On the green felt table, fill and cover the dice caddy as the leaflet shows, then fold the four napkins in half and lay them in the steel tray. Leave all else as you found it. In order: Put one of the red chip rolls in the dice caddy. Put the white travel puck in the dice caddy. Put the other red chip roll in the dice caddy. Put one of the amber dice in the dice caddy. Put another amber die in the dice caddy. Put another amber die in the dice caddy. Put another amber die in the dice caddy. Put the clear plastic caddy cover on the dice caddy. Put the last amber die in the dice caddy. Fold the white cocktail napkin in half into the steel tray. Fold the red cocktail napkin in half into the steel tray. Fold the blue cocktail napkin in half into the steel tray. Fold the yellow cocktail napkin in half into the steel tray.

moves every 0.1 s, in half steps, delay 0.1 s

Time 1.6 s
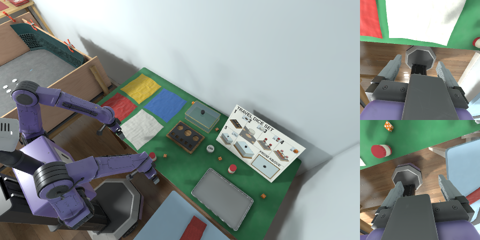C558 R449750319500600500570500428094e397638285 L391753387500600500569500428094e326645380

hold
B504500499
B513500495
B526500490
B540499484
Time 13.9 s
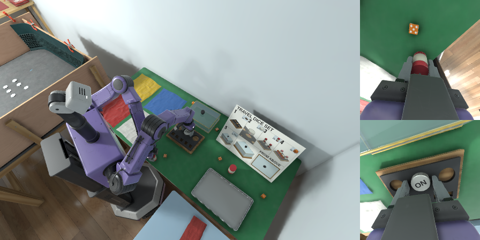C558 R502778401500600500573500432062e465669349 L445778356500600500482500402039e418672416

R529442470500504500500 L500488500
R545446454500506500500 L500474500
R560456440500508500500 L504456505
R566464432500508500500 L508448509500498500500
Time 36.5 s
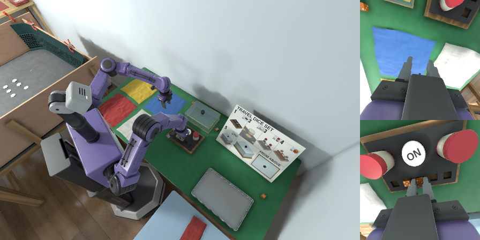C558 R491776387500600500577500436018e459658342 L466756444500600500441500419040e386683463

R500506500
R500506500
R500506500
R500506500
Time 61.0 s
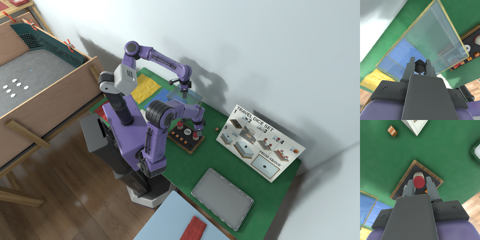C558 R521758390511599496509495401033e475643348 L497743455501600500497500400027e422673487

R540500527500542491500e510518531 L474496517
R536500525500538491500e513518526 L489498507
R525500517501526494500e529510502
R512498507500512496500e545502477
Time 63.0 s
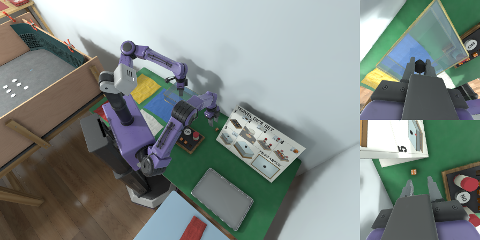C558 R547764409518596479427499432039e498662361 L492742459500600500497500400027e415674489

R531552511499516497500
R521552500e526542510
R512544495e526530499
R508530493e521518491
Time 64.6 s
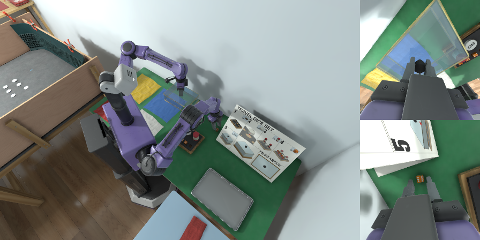C558 R554780409518595477421500438034e506676366 L492742459500600500497500400027e415674489

R503522495
R503514495500500500497
hold
R500502500
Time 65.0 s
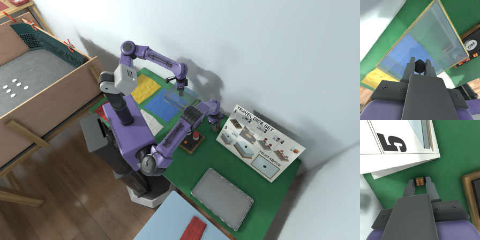C558 R554784409518595477421500438031e507679367 L492742459500600500497500400027e415674489

hold
R500500500500500500495
hold
R498500499500500500495
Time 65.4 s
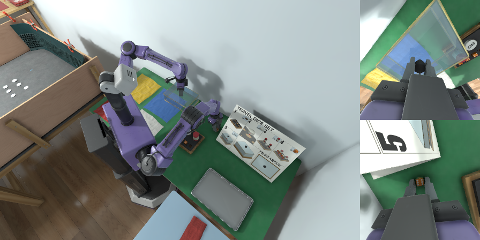C558 R554784409518595477421500438026e507679367 L492742459500600500497500400027e415674489

hold
R498498499500500500495
hold
R500498500500500500495
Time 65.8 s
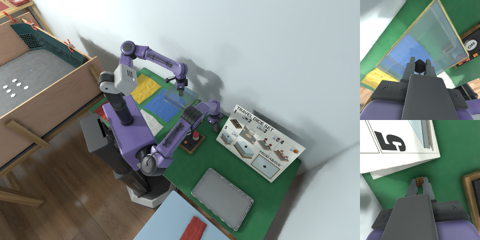C558 R554784409518595477421500438018e507679367 L492742459500600500497500400027e415674489

R500500500
R500500500500500500495
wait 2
R497488501
R495476504
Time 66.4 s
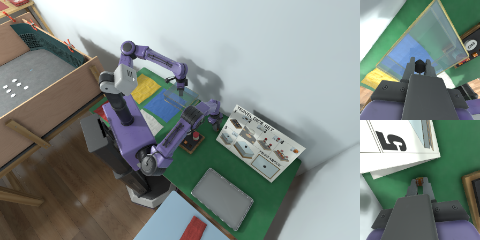C558 R554784409518595477421500438018e507679367 L492742459500600500497500400027e415674489

R491456508
R485442510500498500500
R476432502e481450480
R465430489500496500500
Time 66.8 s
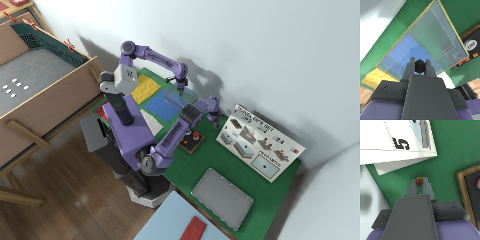C558 R552776410519595477422500438018e505675366 L492742459500600500497500400027e415674489

R453432473500494500500
R443436463500492500500
R436444454499490502500
R430452449499490502500e460432449
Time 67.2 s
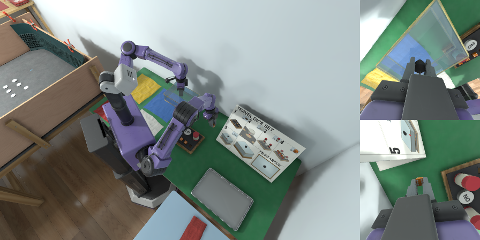C558 R544764406520595478425501434018e499663361 L493742459500600500497500400027e415674489

R427468442499490502500e461440448
R425482439499490502500
R421494437499492502500
R419498436499492502500
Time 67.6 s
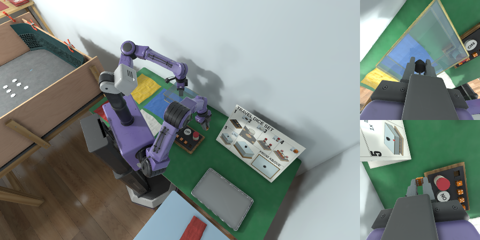C558 R530758395521596480429501429018e491651352 L492742459500600500497500400027e415674489

R419500436500492500500e455462458
R419500436500490500500
R423502438499490502500
R428508441499492502500
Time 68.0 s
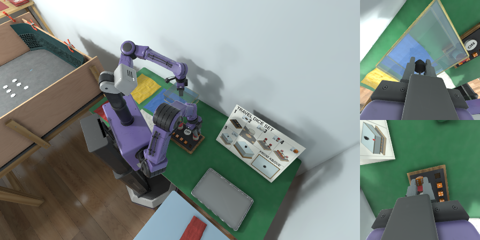C558 R516758384523596481433501425018e482643344 L492742459500600500497500400027e415674489

R442524453499494502500
R459540467e487500511
R476554482e501512535
R490560490e506520550
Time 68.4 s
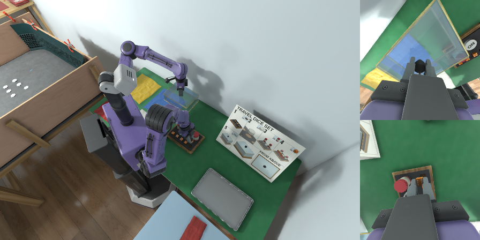C558 R506763376523596482436501423018e476641342 L492742459500600500497500400027e415674489

R496558495e506524554
R499550497
R498538499
R500528500
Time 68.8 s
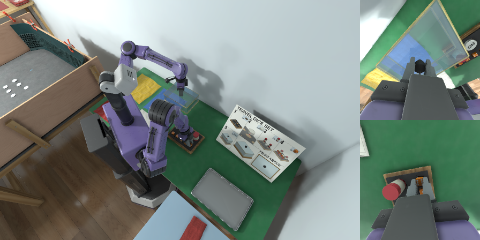C558 R505773375522596481436500423018e477645351 L492742459500600500497500400027e415674489

R500516500
hold
hold
hold
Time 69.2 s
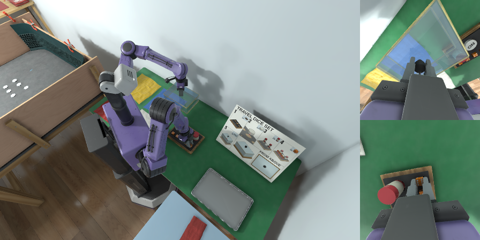C558 R505776375523596481436500423018e477647355 L492742459500600500497500400027e415674489

hold
R497500501
hold
R497502501
R499504502
R500506500
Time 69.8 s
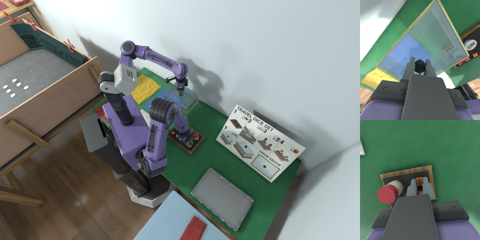C558 R505776376523596481436500423018e477647355 L492742459500600500497500400027e415674489

R500506500
R498506499
R498506499
R498506499
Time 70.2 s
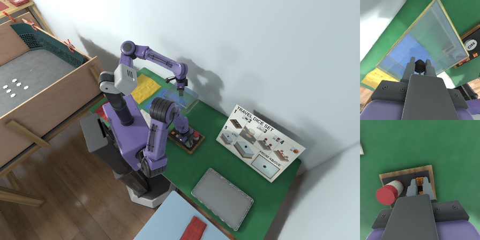C558 R505777376523596481436500423018e477648356 L492742459500600500497500400027e415674489

R501506498e511504501
R500506500e515502497
Re516502496
R500502500
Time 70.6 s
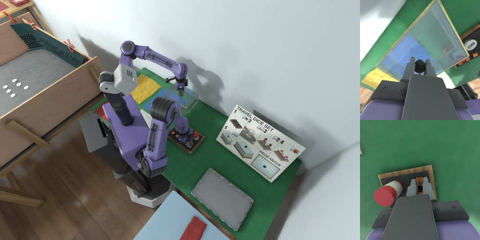C558 R505778376523596481436500423018e478648357 L492742459500600500497500400027e415674489

hold
hold
R498500499500498500512
hold
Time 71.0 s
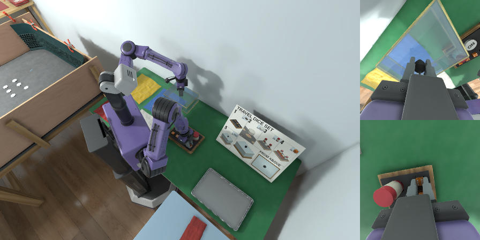C558 R505779376523596482436500423018e479649356 L492742459500600500497500400027e415674489

hold
hold
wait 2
R500486500
R500472500
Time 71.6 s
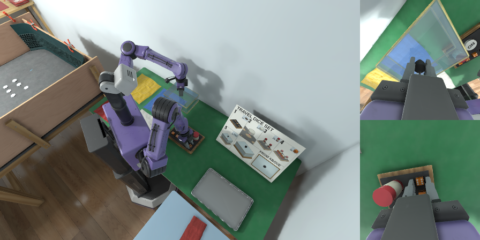C558 R505779376523596482437500423030e479649356 L492742459500600500497500400027e415674489

R501452498502498501500
R503440495501492503503
R510434487503482506500e520466405
R516438479504472509505e531472389
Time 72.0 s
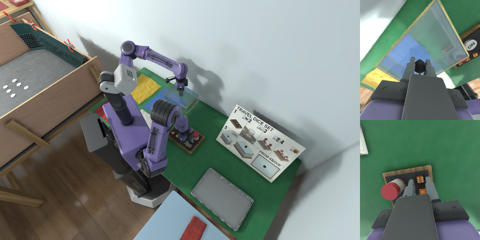C558 R505771376522596483438500422030e479644349 L492742459500600500497500400027e415674489

R523446472506464510500e540482382
R524456470506460510506
R521470471502458508500
R517484475500456509500
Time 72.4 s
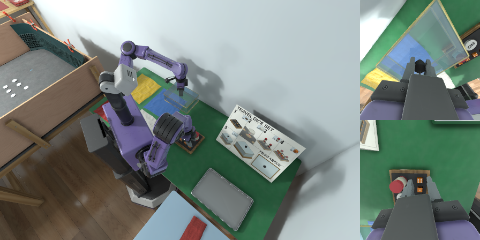C558 R509761371519598490455500411036e485640328 L493742459500600500497500400027e415674489

R516492477496456507500
R516498479497456505500e533516443
R517500478496456502500e530518443
R516500477498454503503e530522443
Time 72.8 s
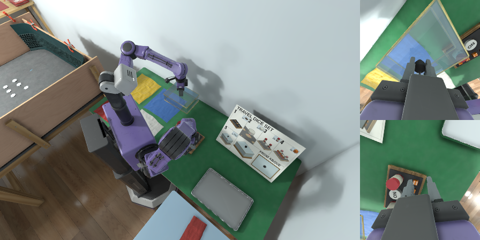C558 R512759367517598495482498402036e491642315 L492742459500600500497500400027e415674489

R515498474495454504500e526522443
R514498476497456505500e524524442
R516498477495456504500e521528443
R515498478497456505500
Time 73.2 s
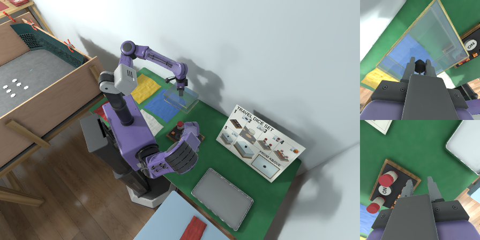C558 R515759363515599498511496401039e496646304 L492742459500600500497500400027e415674489

R516498477497456505500
R516498477497456505500
R516500477497456505500
R516500477495456504503e515536446
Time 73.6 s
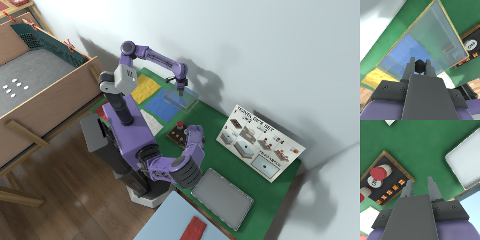C558 R518758359512599500538495408039e499652293 L492742459500600500497500400027e415674489

R514500476497456505500
R514498476497456505500
R514498476498454503500
R514498476498454503500
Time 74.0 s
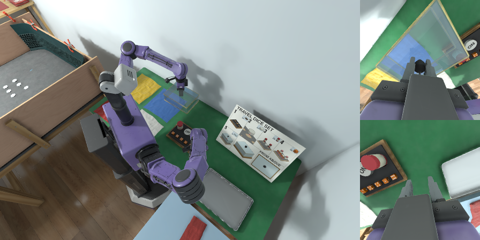C558 R520758354508600501563496422042e501660284 L492742459500600500497500400027e415674489

R513498477497456505500e505542459
R514500476495456504503e510554455
R516500477495456504500e513570452
R515500474497456505500e510578450
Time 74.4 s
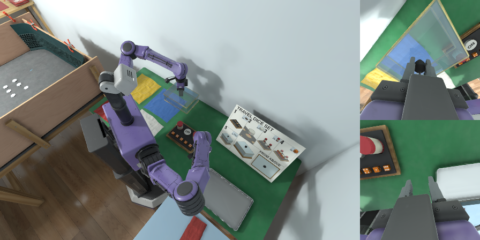C558 R523758350505600502582497443045e502668275 L492742459500600500497500400027e415674489

R514498476497456505500e509578457
R513498477497458505500e506570465
R511500481498466503500e504554477
R508500486498474503500e502538485
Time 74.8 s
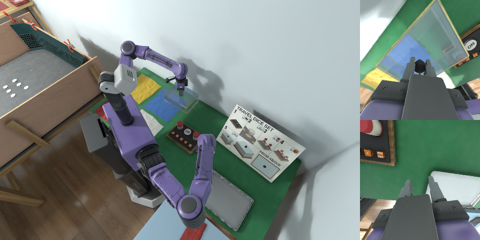C558 R526758346501600501595499468045e503682267 L492742459500600500497500400027e415674489

Re501520494
hold
hold
hold
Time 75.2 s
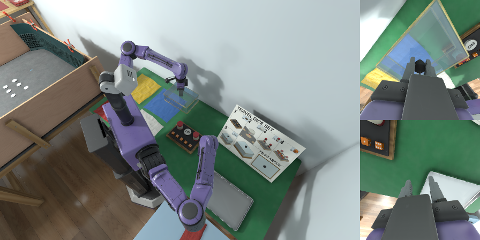C558 R527758344500600500598500479045e504687265 L492742459500600500497500400027e415674489

L500496484
L501496466
L505496438
L507496419
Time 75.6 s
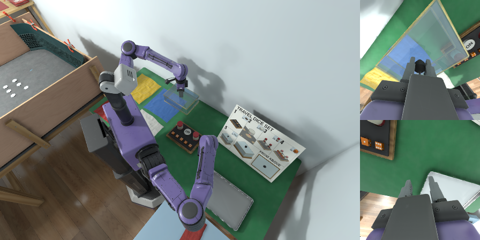C558 R527758344500600500598500479045e504687265 L493742455500600500497500400027e416673489

L508496405500502500500e547476469
R501500498 L509496399e552478465
L509496399500502500500e555478460
L509496399500502500500e555476453
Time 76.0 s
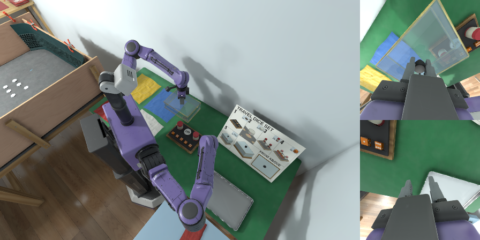C558 R527758344500600500598500479045e504687265 L494742438500600500497500400027e424669483

L508496397e555478448
L508496397e554480446
L508496397500502500500e554482441
L509498399
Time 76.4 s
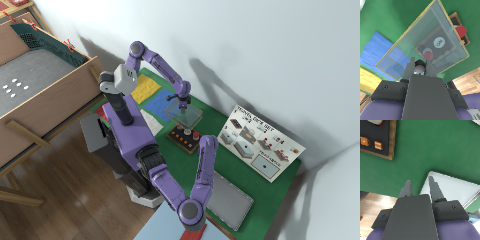C558 R527758344500600500598500479045e504687265 L496742420500600500496500400027e434665474

L510498402
L509502408
L507510423e539498451
L505520443
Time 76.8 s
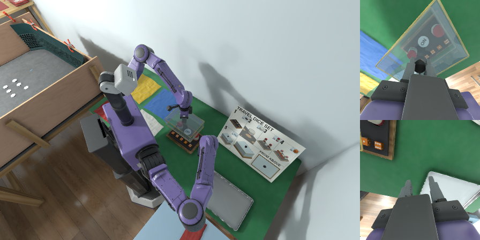C558 R527758344500600500598500479045e504687265 L498742402500600500495500400027e443661462

L504528465
L502536480
L500540491
L499542497
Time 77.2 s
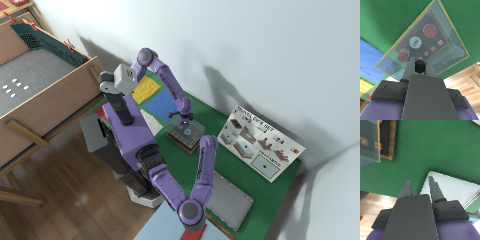C558 R527758344500600500598500479045e504687265 L498748395500600500495500400027e449663457

L498542499e516520500
L499540502
L499532502
L499522502
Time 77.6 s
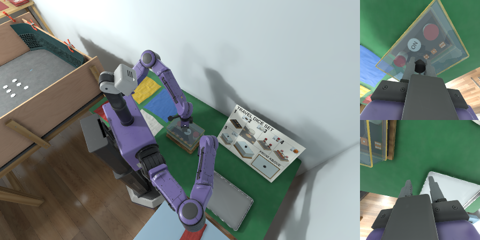C558 R527758344500600500598500479045e504687265 L498756395500600500495500400027e452666456

L498510499
hold
hold
L499498502
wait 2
